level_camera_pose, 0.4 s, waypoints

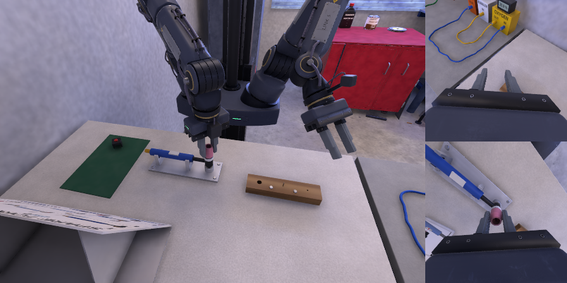R -21 425 457, 0 100 1, 84 0 54, 26. L 311 369 387, 34 62 -71, -90 0 -44, 40. Base. Camera 519, -1 65 76, 100 2 0
R495606364500600501584500554026 L578592347534562429410500456040 B500500500

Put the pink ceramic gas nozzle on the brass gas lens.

R495607364500600501596500471000
